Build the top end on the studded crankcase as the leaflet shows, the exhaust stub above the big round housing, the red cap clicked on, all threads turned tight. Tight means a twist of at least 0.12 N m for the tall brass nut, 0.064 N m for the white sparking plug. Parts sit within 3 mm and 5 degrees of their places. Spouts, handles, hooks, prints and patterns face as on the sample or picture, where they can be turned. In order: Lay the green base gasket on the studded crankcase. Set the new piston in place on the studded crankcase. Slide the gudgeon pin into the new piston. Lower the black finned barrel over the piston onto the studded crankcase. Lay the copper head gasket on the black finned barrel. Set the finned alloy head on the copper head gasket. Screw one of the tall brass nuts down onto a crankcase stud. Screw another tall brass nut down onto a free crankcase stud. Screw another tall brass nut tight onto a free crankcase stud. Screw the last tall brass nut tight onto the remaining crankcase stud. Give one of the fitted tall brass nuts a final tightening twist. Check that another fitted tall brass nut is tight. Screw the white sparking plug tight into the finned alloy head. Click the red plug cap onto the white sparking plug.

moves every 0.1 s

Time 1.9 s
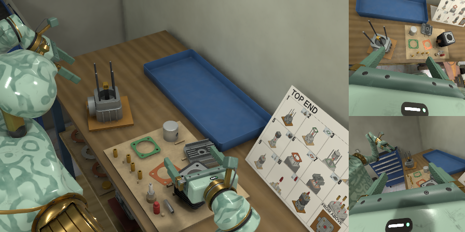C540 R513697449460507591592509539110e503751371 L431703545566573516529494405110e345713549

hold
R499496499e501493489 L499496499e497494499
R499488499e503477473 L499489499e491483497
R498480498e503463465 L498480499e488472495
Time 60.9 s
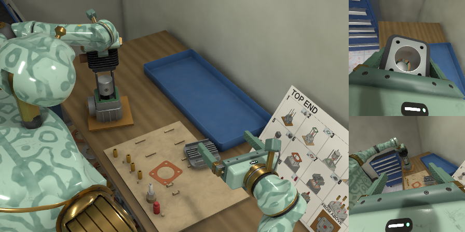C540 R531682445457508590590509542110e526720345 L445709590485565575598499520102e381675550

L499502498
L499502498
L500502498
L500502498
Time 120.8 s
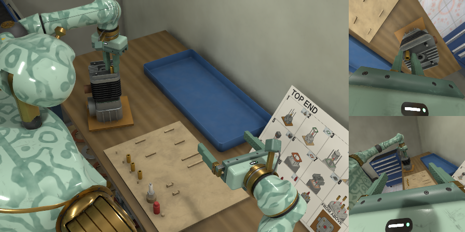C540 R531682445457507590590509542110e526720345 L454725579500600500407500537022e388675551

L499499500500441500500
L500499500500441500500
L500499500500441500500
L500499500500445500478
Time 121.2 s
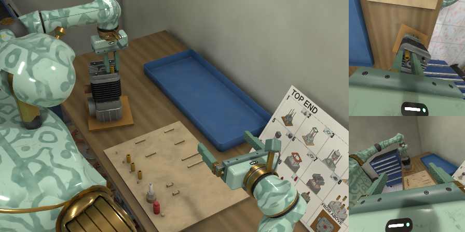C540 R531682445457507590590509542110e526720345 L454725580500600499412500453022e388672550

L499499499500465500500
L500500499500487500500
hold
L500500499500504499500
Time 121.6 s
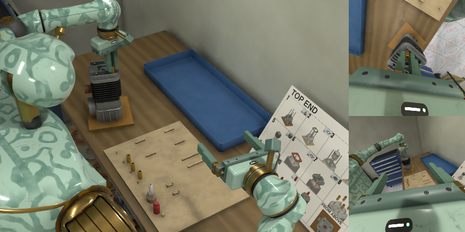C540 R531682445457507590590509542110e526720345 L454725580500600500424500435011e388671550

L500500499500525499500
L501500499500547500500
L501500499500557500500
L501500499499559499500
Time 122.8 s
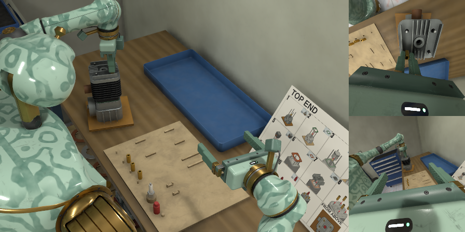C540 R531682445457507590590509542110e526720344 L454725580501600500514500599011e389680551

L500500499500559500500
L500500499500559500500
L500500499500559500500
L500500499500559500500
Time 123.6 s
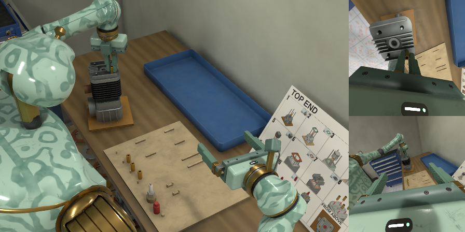C540 R531682445457507590590509542110e526720345 L454725580501600500598499480011e390687550

L500501500500560500500
L500501500500557500500
L500501500500542500500
L500501500500528500500
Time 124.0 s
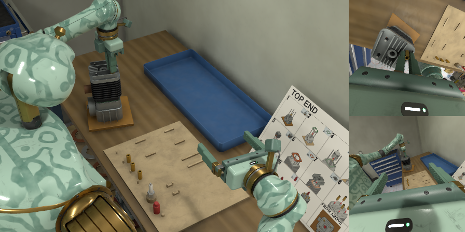C540 R531682445457507590590509542110e526720345 L454724580501600500552499414011e392690549

L500501500500521500500
L500501500500520500500
L500501500500520500500
L500501500500518500500
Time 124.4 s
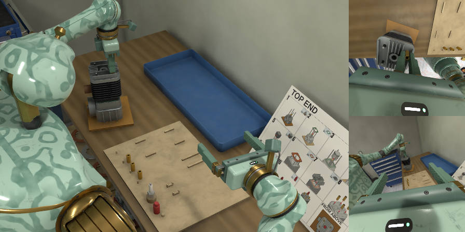C540 R531682445457507590590509542110e526720345 L454724580501600500524500403011e392692549

L500501499500511500500
hold
hold
L500499500500500500500
hold
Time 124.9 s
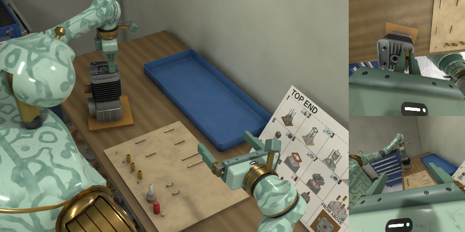C540 R531682445457507590590509542110e526720345 L454724580501600500517500401011e392692549

hold
hold
L500499500500499500511
hold
L499500499500498500500
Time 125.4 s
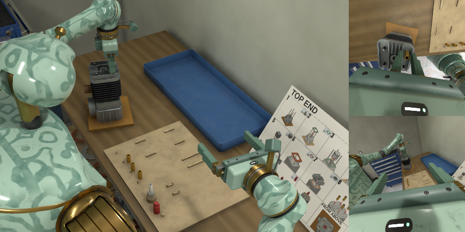C540 R531682445457507590590509542110e526720344 L454724580501600500518500402022e393692549

L500501499500480500500
L500501500500457500500
L500500500500444500500
L500499500500441500500
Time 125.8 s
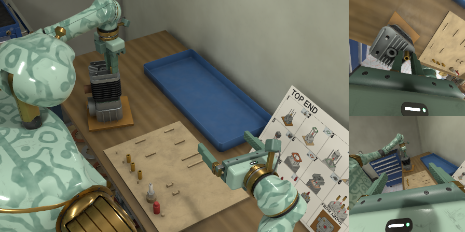C540 R531682445457507590590509542110e526720344 L454725580501600500564499423022e391689550

L500499499500441500500
L500499499500441500500
L499499500500441500500
L500499500500441500500
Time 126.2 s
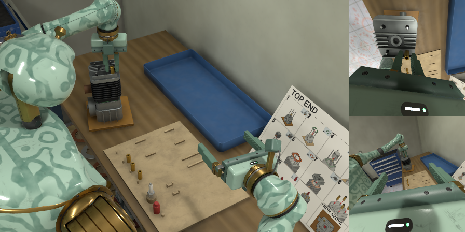C540 R531682445457507590590509542110e526720345 L454725580501600500599499511022e390685550

L500500500500441500500
L500500500500441501500
L499499500500442501500
L500499499500441500500
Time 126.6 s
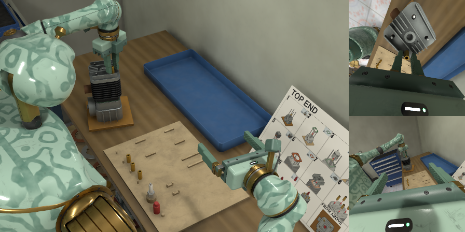C540 R531682445457507590590509542110e526720345 L454725580500600500556500583022e389681550

L500499499500441500500
L500499500500441500500
L500499500500441500500
L499500500500441500500
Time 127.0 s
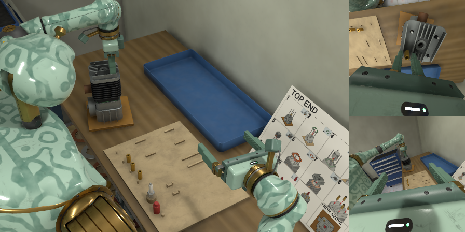C540 R531682445457507590590509542110e526720345 L454725580500600500472500596022e389678551

L500500499500441500500
L500499499500441500500
L500499500500441500500
L499499500500441500500
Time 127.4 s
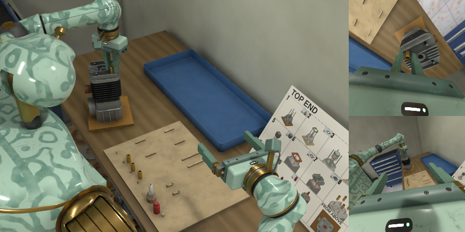C540 R531682445457507590590509542110e526720345 L454725580500600499409500540022e388675551

L499500500500441500500
L499500500500441500500
L500499500500441500500
L500499500500443500478
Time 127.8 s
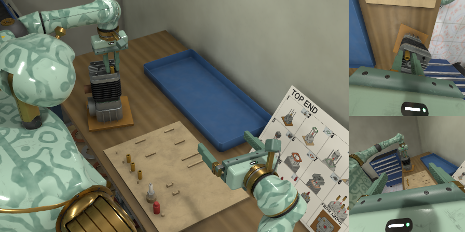C540 R531682445457507590590509542110e526720345 L454725580500600499410500456022e388673550

L499499499500461500500
L499500499500483500500
hold
L500499499500502499500
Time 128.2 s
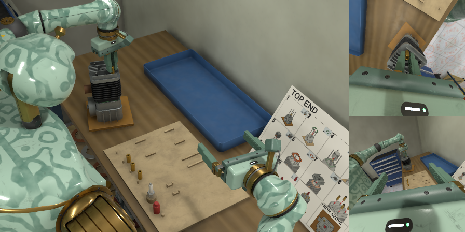C540 R531682445457507590590509542110e526720345 L454725580500600499424500435011e388672550

L501500499500520500500
L501500499500543500500
L501500499500556499500
L501500499500560499500
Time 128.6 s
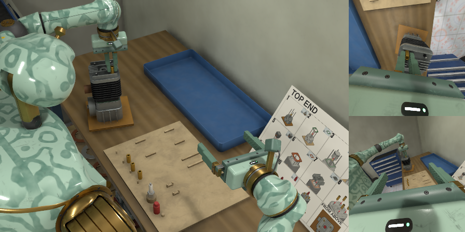C540 R531682445457507590590509542110e526720345 L454725580500600499400500491011e388673551

L500500499500560499500
L500500499500560499500
L500500499500560500500
L500500499499560500500
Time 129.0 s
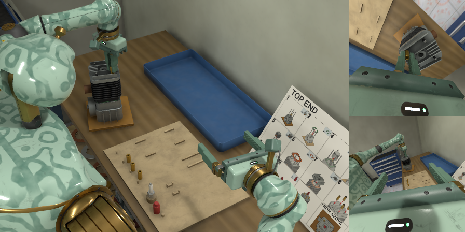C540 R531682445457507590590509542110e526720344 L454725580500600500422500563011e388677551

L500500499499560500500
L500500499499558500500
L500500499499546500500
L500500499499531500500
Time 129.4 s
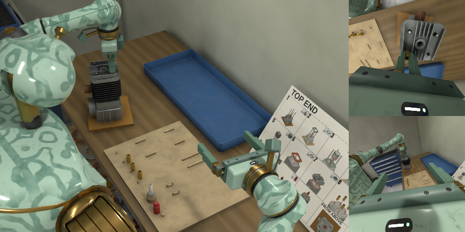C540 R531682445457507590590509542110e526720344 L454725580500600500497500600011e389680551

L500500499499522500500
L500500499499520500500
L500500499499519500500
L500500499499520500500
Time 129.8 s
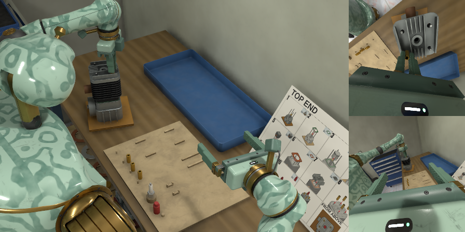C540 R531682445457507590590509542110e526720345 L454725580500600500526500596011e389681550

L500500499499532500500
L500500499499548500500
L500500499500557500500
L499500499500559500500
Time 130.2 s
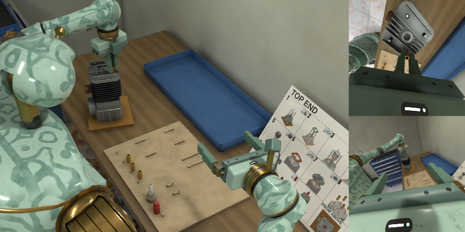C540 R531682445457507590590509542110e526720345 L454725580501600500583499556011e389683550

L499500499500559500500
L500500499500557500500
L500500499500546500500
L500500500500531500500
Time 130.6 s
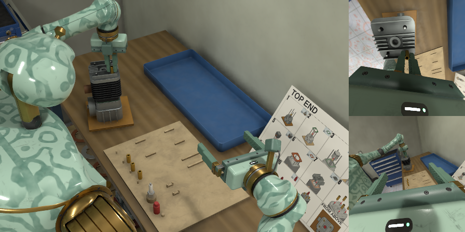C540 R531682445457507590590509542110e526720345 L454725580501600500600499491011e390687550

L500500500500522500500
L500500500500520500500
L500500500500519500500
L500500500500520500500
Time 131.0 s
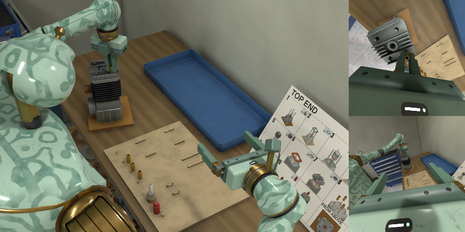C540 R531682445457507590590509542110e526720345 L454725580501600500592499461011e390688550

L500500500500532500500
L500500500500548500500
L500500500500556500500
L500500500500558500500
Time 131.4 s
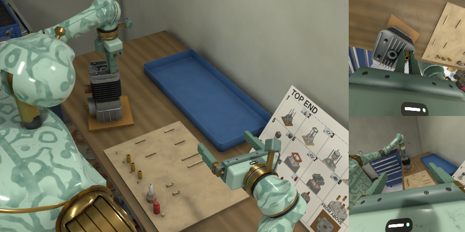C540 R531682445457507590590509542110e526720345 L454725580501600500541500409011e392691549

L500500500500540500500
L500500499500516500500
hold
hold
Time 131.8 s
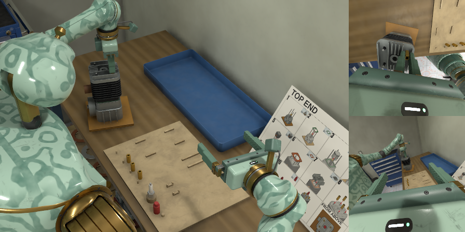C540 R531682445457507590590509542110e526720345 L454725580501600500518500402011e392693549

L500500499500500500511
hold
hold
hold
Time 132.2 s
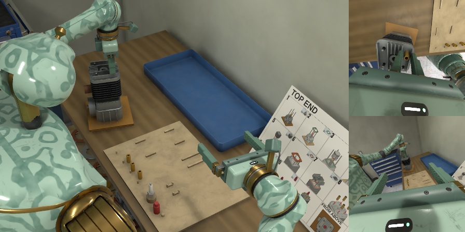C540 R531682445457507590590509542110e526720344 L454725580501600500518500402022e392693549

L500499500500498500500
L500499500500480500500
L500500500500457500500
L499500500500444500500
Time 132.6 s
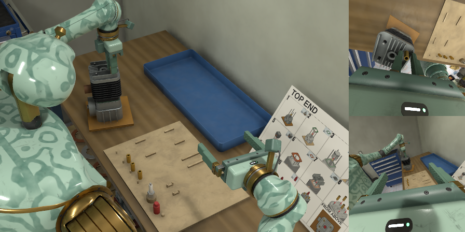C540 R531682445457507590590509542110e526720345 L454725580501600500555499417022e392691549

L499499500500441500500
L500499500500441500500
L500499500500441500500
L500499500500441500500
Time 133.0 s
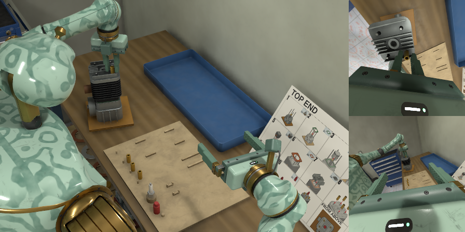C540 R531682445457507590590509542110e526720345 L454725580501600500599499489022e390686550

L500499499500441500500
L500500499500441500500
L500500500500441500500
L499499500500442500500
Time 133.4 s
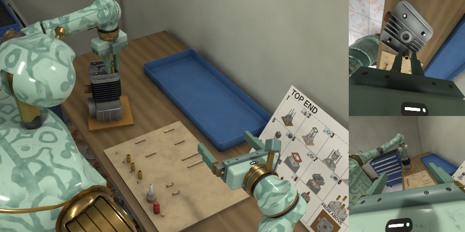C540 R531682445457507590590509542110e526720345 L454725580501600500572499569022e389683550

L499499500500441500500
L500499499500441500500
L500499499500441500500
L500499500500441500500
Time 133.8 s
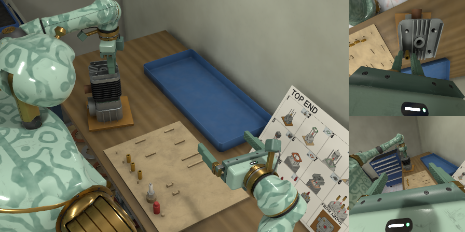C540 R531682445457507590590509542110e526720345 L454725579500600500494500600022e388679551

L500500500500441500500
L500500500500441500500
L499499500500441500500
L499499500500441499500
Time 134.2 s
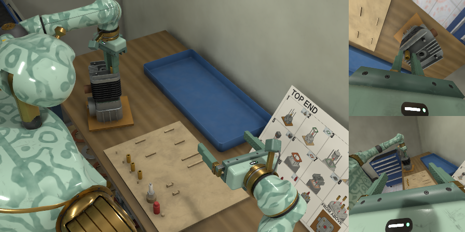C540 R531682445457507590590509542110e526720345 L454725580500600500420500559022e388676551

L500499500500441499500
L500499500499441500500
L500499499499441500500
L499500499500441500500
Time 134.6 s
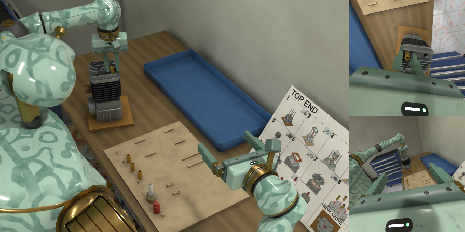C540 R531682445457507590590509542110e526720345 L454725579500600499403500477022e388674551

L499500500501443500478
L500499500500460500500
L500499500500484500500
hold
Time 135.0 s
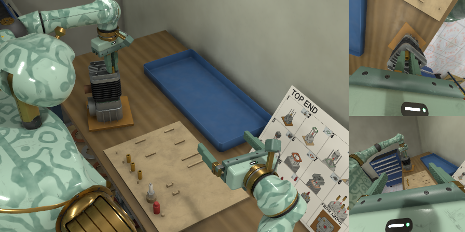C540 R531682445457507590590509542110e526720345 L454725580500600499424500435012e388672550

L500499500500502500500
L500499500500520500500
L500499500500543500500
L500499500500556500500
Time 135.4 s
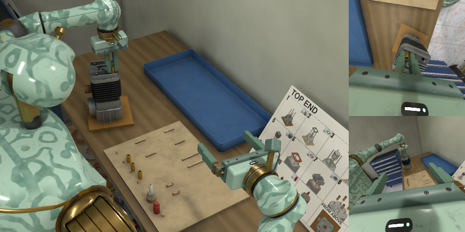C540 R531682445457507590590509542110e526720345 L454725580500600500404500471012e388673550

L500499500500558500500
L500499500500546500500
L500499500500531500500
L501499500500522500500
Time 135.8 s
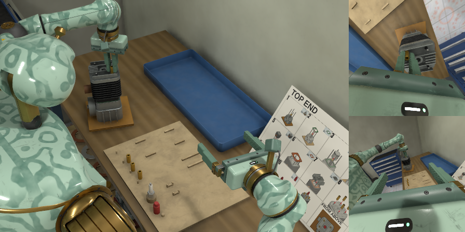C540 R531682445457507590590509542110e526720344 L454725580500600500405500530012e388676551

L501499500500520500500
L501499500500520500500
L500499500500521500500
L500499500500533500500
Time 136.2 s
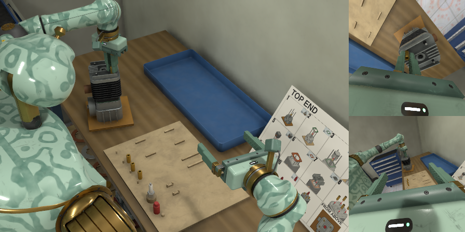C540 R531682445457507590590509542110e526720345 L454725580500600500416500554012e388677551

L501500499500548500500
L501500499500556500500
L501500499500559500500
L501500499500559500500e501504500
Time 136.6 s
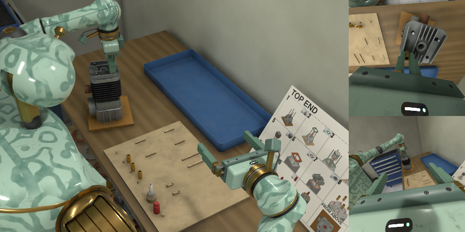C540 R531682445457507590590509542110e526720345 L454725580500600500487500599012e388679551

L501500499500560500500
L500500499500560500500
L500500499500559500500
L500500499500546500500
